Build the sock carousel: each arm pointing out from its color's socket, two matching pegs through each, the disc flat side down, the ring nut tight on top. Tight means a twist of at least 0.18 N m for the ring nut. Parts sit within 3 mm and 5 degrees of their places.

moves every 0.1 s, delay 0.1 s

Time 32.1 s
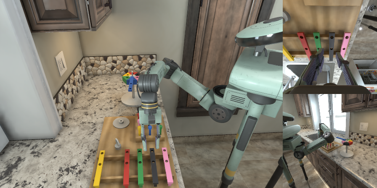C532 R508638370502593463600499504036e534599477

R505518483
R502512493
R500507498
R499504500
R499502500
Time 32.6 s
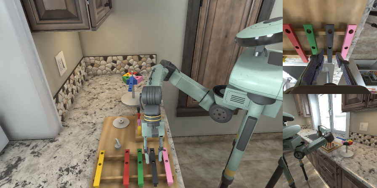C532 R510644366501593463600500504036e531601475

R500501500
hold
hold
hold
R500507500
R501514501
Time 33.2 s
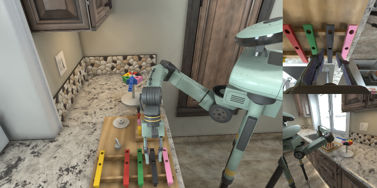C532 R510645366501593463600500504036e531601475

R500517501
R500517501
R500512500
R500507500
hold
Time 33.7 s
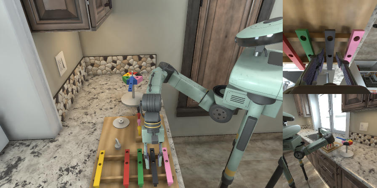C532 R510652366501593463600500504036e530604476

R500501500
hold
hold
R500500500500500500476
hold
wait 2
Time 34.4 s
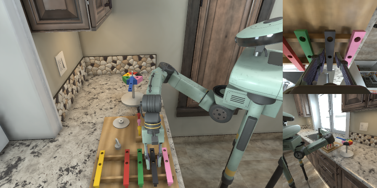C532 R510653366501593463600500504024e530604476

hold
hold
hold
hold
R500495500500500500490
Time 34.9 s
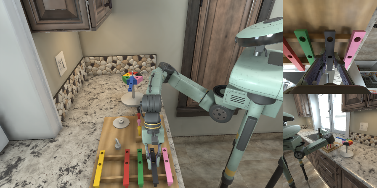C532 R510653366501593463600500504019e530604476

R500486500
R500479500e504489498
R500476500
R500482500
R500492499
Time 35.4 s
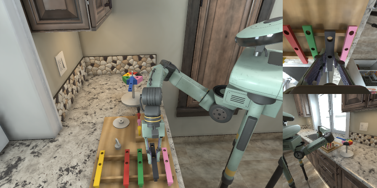C532 R510643366501593463600500504019e532600475

hold
R500500500
hold
R500498506500501500500
R500495516500502500500
R499490527500504500500
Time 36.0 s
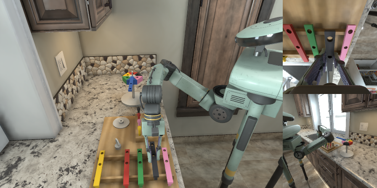C532 R510642367501593463600500503019e533600478

R498484538500506500500
R498481544500508499500
R498480549500510499500e532497535
R498480551501512500500
R498479551501512500500
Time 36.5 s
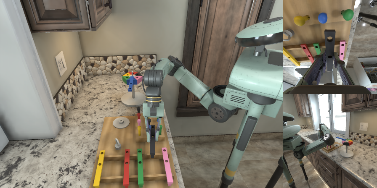C532 R510633390495592462599500488019e549599495

R498480550500512499500
R497481551500513499500
R497481552501513500500
R498481551501513500500
R497482552500514499500
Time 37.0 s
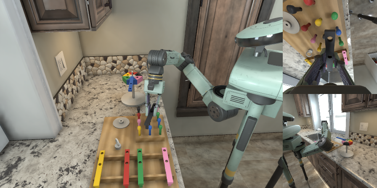C532 R510622418486593465594501465019e569601508

R497483552500513499500
R497483552501513500500e533498512
R497483553501514500500
R497485552501514500500
R496486553500514500500
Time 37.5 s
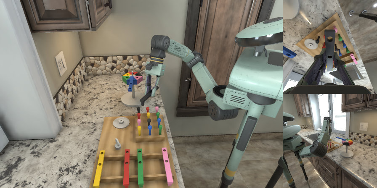C532 R510613446478593469582500443019e586602514

R497486554500513500500
R497486555501513500500
R497488553501513500500
R496490553501513500500
R496492554501512500500e515497500
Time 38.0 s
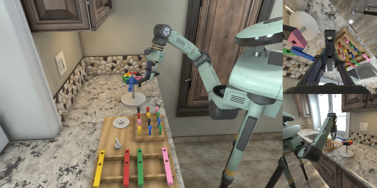C532 R510606476471593475565500424019e597602516

R497493554500511500500e518490497
R497495555500511500500e519486495
R496499553501510501500e512493498
R496505545501507501500e505502501
R497511534
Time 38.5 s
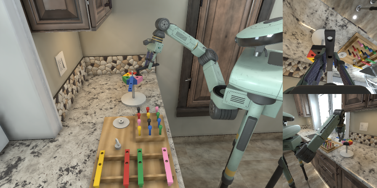C532 R509604505467592481550500413019e604599515

R498512521501501500500
R499510508
R500507501
R500504500
hold
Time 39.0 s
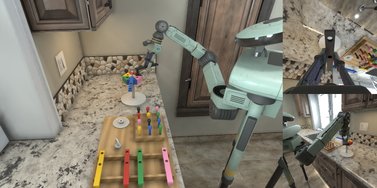C532 R509609512467593482548500412019e604602516

hold
hold
R500503500
R499505500
R499506501
R500506500
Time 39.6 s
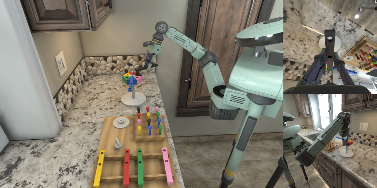C532 R509610512467593482548500412019e605604517

R501509500
R500513500
R500513500
R500510500
R500505500
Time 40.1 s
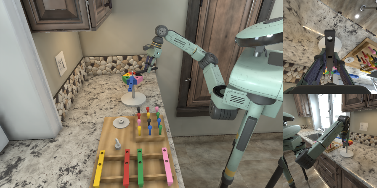C532 R509616512467593482548500412019e606607518

hold
hold
hold
R500500500500501500517
hold
R500500500500500500500
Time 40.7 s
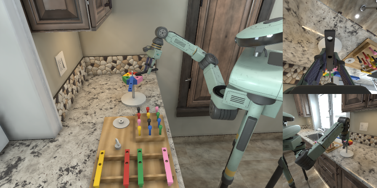C532 R509617512467593482547500412023e607607518

hold
hold
hold
R500494499
R500484498500498500500
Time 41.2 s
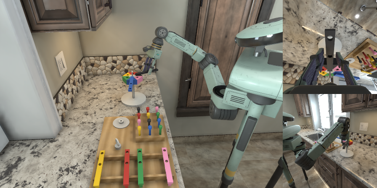C532 R509616512467593482548500412036e606607518

R500480488501495499500
R500484471503492497500e489482493
R499490456504489496500e486482492
R499496449505486495500e483486492
R499502446505485495500e479490493
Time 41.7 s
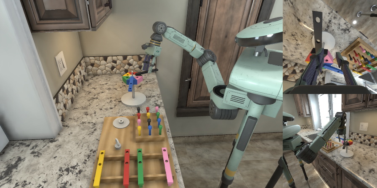C532 R508609495475595482562502421036e599599515

R499506445506484495500e477489492
R499508448506483495500e475489491
R499510448506483495500e472489489
R498510449506484495500e471490487
R498511450507483495500e469490485
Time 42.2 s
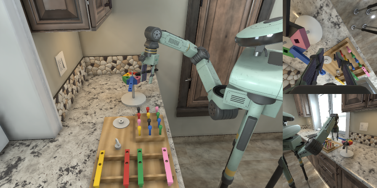C532 R506613467489599488583502444036e585593510

R498511449507483496500e468489482
R499512449507483497500
R499513449507483497500
R498513450507484498500
R497513450507484498500e461498473
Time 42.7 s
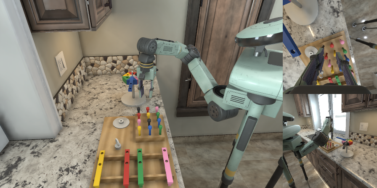C532 R504620439498600501596502473036e566587499

R498514448507484498500e455504470
R497515448506485499500
R497515449506486500500
R498514449505489500500
R498515448503492500500e464510461
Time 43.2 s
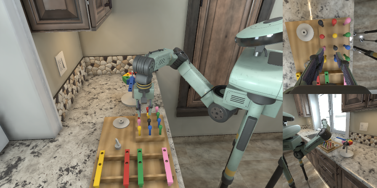C532 R501628410500599513600500501036e544587480

R497515450e466514462
R497517448
R497517447
R497517448499500500500
R497516450
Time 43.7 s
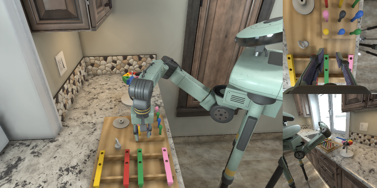C532 R499637383500599515600500504036e529592458

R497516450
R497515456e491506461
R498512467e495504471
R498508478
R498505488
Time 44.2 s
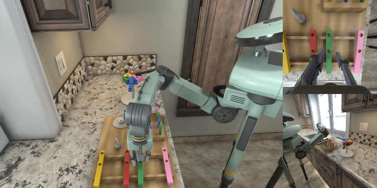C532 R497644362500599514600500504036e523595439

R499504495
hold
R500501500
hold
hold
R500509500
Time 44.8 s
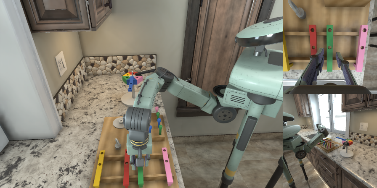C532 R496645360499599514600500504036e522596438

R499518499
R499518500
R500511500
R500505500
hold
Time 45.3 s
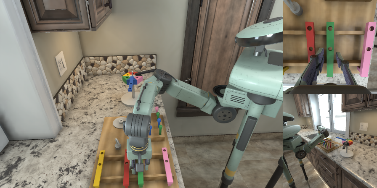C532 R496652360499599514600500504036e521599438

hold
hold
R501500500500500500476
hold
R500500500
hold
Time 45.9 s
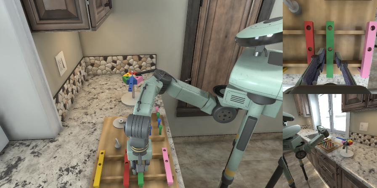C532 R496652360499599514600500504024e521599439

hold
hold
hold
hold
R500495500500500500490
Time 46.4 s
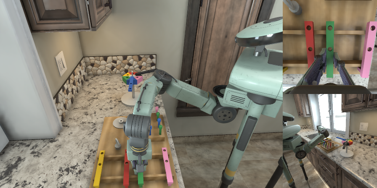C532 R496652360499599514600500504019e521599439

R500486500
R500479500e506489497
R500476500
R500481500
R500491500
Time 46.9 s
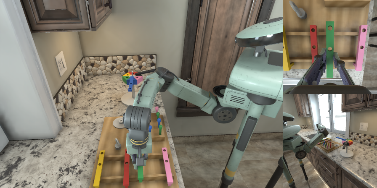C532 R496642360499599514600500504019e523595437

hold
hold
R498495510500496500500
R496490521500492500500
R494484532500488500500
